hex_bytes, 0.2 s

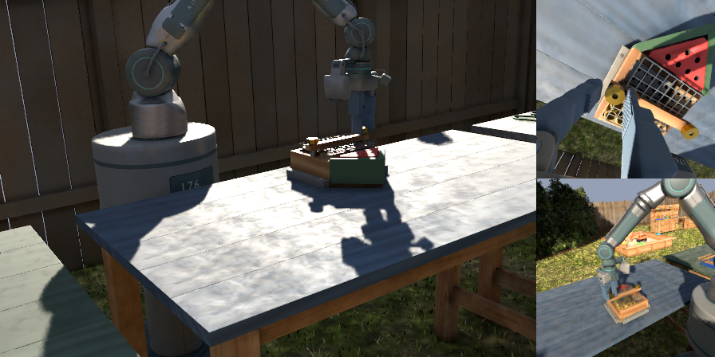R 222 316 1537, -3 100 -5, -67 -6 -74, 37. Base. Camera 1191, -1 28 96, 100 5 0

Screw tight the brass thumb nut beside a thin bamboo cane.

8307EF8067EB81E54A971800800800
